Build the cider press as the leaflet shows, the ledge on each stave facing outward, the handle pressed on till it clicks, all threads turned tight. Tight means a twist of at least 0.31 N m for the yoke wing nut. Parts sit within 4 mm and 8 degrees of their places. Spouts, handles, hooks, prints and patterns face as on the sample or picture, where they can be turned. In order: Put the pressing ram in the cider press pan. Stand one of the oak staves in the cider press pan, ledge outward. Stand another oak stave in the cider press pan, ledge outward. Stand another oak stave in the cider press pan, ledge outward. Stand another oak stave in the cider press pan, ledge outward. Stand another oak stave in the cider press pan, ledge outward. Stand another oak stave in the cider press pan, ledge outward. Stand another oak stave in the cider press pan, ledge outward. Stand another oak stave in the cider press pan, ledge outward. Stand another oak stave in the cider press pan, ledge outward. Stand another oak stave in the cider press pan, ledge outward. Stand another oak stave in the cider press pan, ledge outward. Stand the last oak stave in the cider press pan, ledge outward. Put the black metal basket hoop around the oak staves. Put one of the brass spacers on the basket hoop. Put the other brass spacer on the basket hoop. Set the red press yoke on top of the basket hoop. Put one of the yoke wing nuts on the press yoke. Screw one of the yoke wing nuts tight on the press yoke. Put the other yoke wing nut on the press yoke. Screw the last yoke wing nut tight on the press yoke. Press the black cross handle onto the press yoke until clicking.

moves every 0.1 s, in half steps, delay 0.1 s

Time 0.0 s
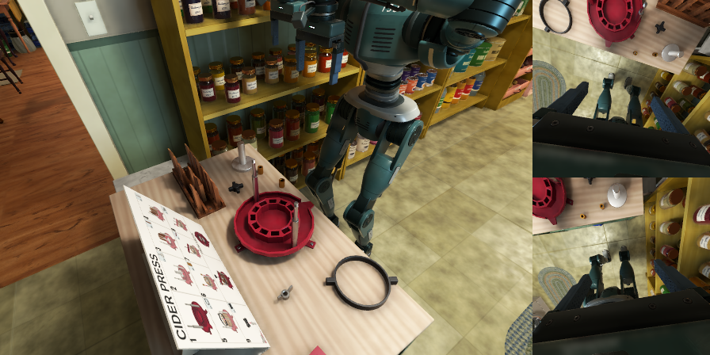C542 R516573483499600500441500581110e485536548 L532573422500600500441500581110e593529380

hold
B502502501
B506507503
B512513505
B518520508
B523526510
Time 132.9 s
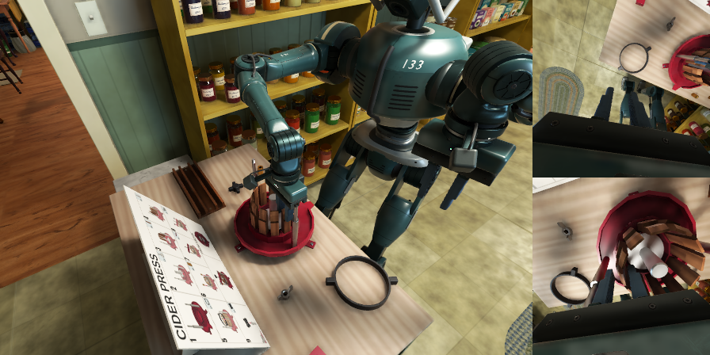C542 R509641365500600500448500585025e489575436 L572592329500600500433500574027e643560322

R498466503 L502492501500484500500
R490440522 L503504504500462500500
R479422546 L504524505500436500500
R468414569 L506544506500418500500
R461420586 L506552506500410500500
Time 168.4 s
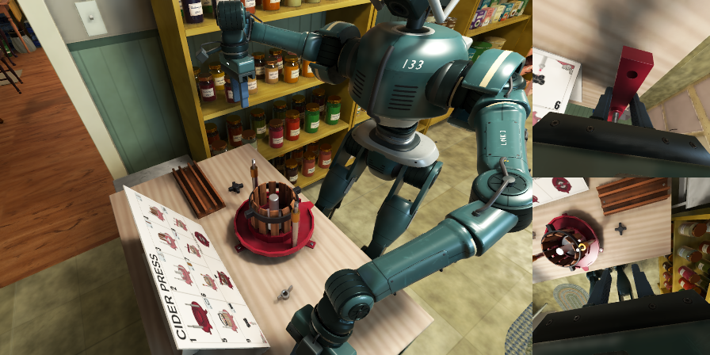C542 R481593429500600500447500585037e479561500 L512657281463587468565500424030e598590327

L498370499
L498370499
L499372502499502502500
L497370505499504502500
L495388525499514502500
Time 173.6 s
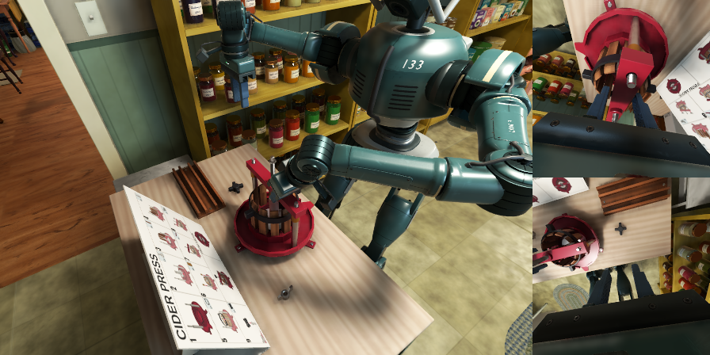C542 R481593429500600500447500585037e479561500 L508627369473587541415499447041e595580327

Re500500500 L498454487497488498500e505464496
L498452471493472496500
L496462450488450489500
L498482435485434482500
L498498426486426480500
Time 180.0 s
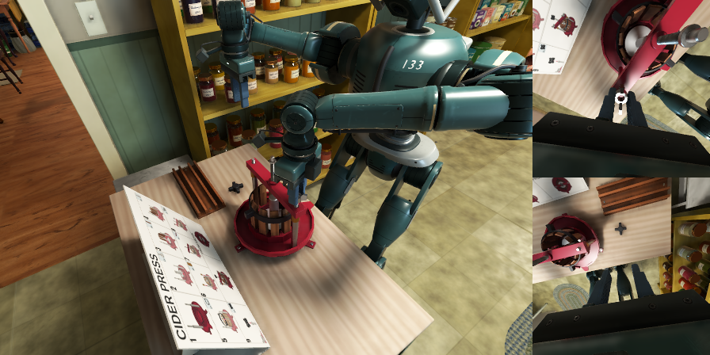C542 R481593429500600500447500585037e479561500 L516617356500600500559499581020e588552336

L499506502
L499510502499498502500
L499512502499498502500
L499512502
L500512500
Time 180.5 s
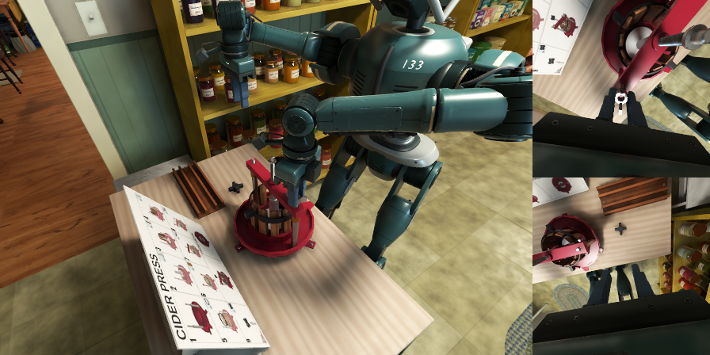C542 R481593429500600500447500585037e479561500 L516619356499600500558501581020e588553336

L500512500
L500512500
L500510500
L500508500
L500506500
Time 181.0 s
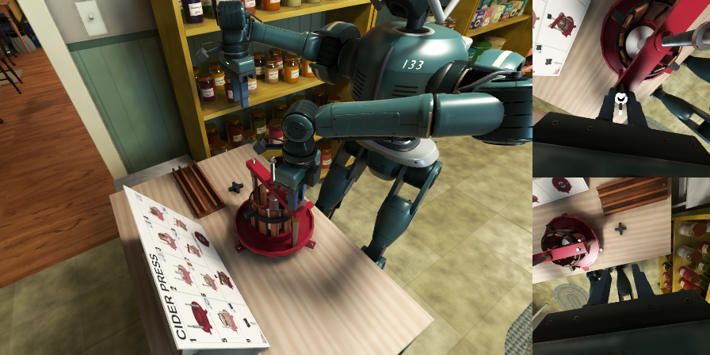C542 R481593429500600500447500585037e479561500 L516622356499600500558501581020e587554336

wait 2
L500506500499528502500
L500506500499560502500
L500506500499590502500
L500506500499608502500
L500504500501618503500
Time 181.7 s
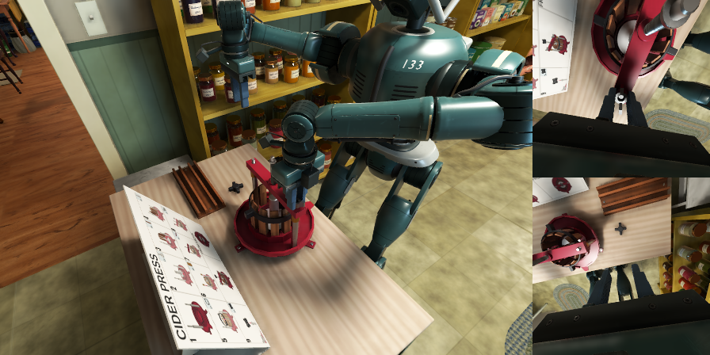C542 R481593429500600500447500585037e479561500 L516622356499600500584501554020e588556335

L500504500501622503500
L500504500501622503500
L500504500501622503500e500512496
L499504502501620503500
L499504502503620502500
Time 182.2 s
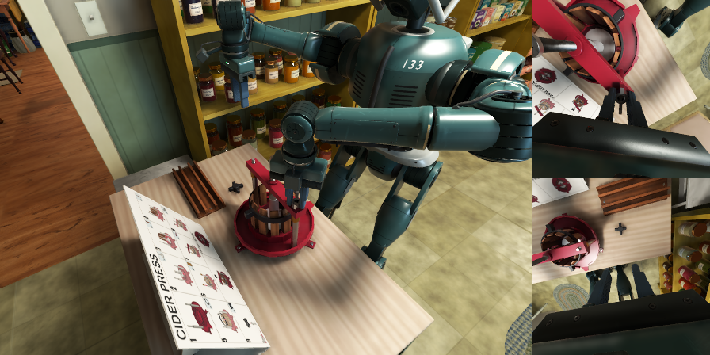C542 R481593429500600500447500585037e479561500 L516622356500600501582500443020e587560333

L499504502503622502500
L499504502503622502500
L499504502503622502500
L499504502503620502500
L499504502504622500500
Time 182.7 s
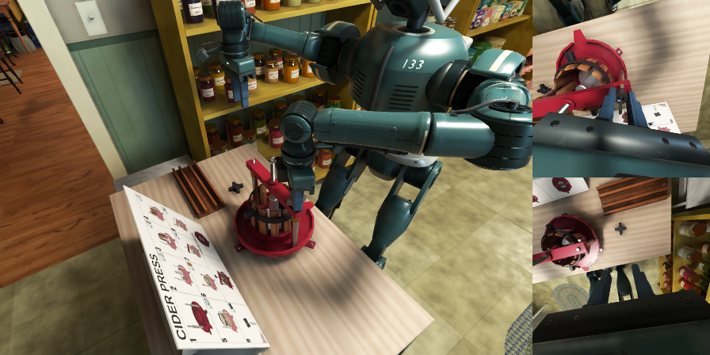C542 R481593429500600500447500585037e479561500 L516622356501600500500500400020e587563333

L499504502504622500500
L499504502504622500500
L499504502503622499500e497506501
L499504502504622497500
L499502502504622497500
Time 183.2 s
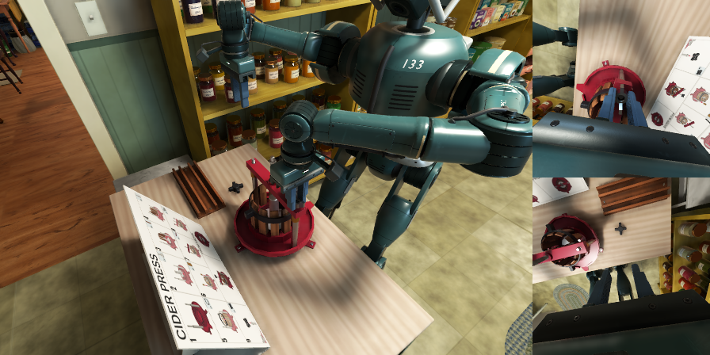C542 R481593429500600500447500585037e479561500 L516622356501600498412500453020e587566333

L499502502504622497500
L501502503503622499500
L501502503501620498500
L500502500501620498500
L500502500501620498500
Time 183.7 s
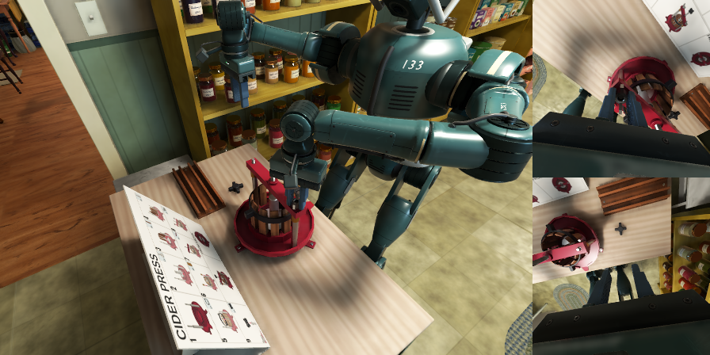C542 R481593429500600500447500585037e479561500 L516622356500600498417501556020e587568332

L500502500501622498500
L500502500501620498500e500500500
L500502500500610500500
L500502500500570500500
L500502500500528500500
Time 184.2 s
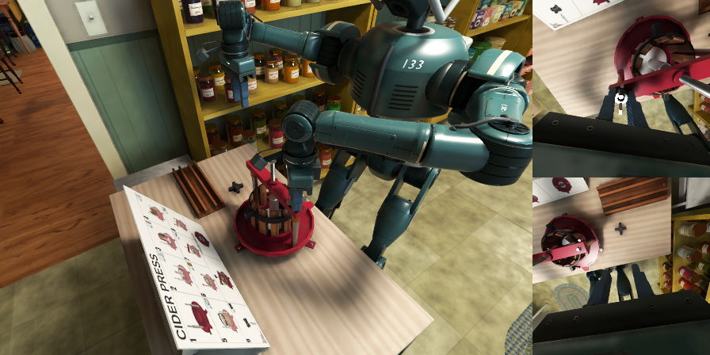C542 R481593429500600500447500585037e479561500 L516622356499600499508501600020e587569332

hold
hold
L500502500500500500534
hold
hold
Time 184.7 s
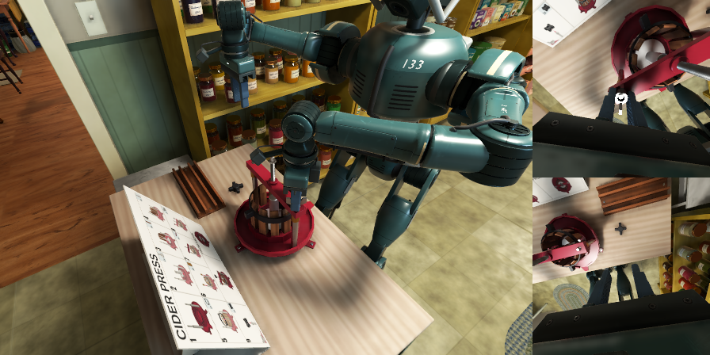C542 R481593429500600500447500585037e479561500 L516622356499600499521501598026e587569332

hold
hold
hold
L500500500500496500500
L500500500498472499500
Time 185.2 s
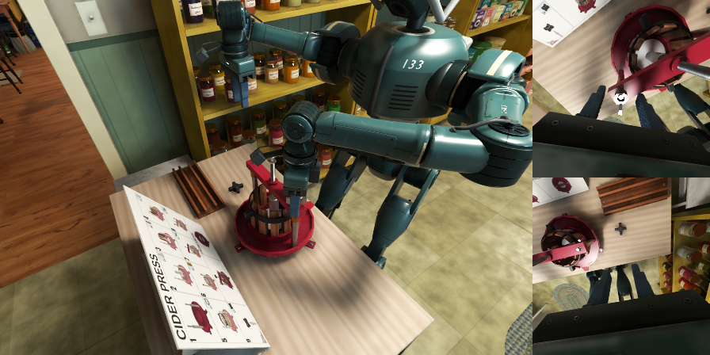C542 R481593429500600500447500585037e479561500 L516623356499600499521501598054e588569332

L500500500498442499500
L500498500500412500500
L501498498500392500500
L501500498501382498500
L502500501501380498500
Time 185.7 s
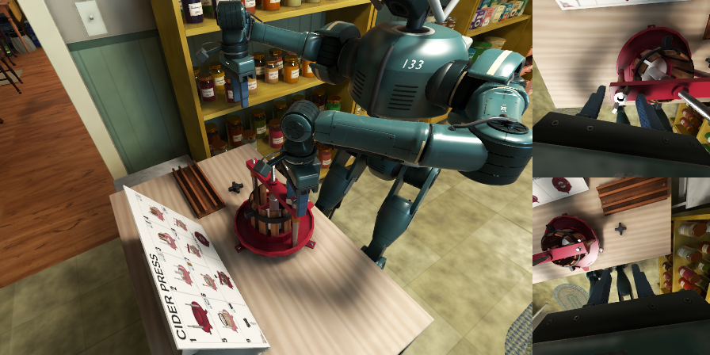C542 R481593429500600500447500585037e479561500 L516622356500600498463502593054e587569332

L501500503500380500500e495488504
L499498502500382500500
L500498500500380500500
L500500500500380500500
L500500500498380499500
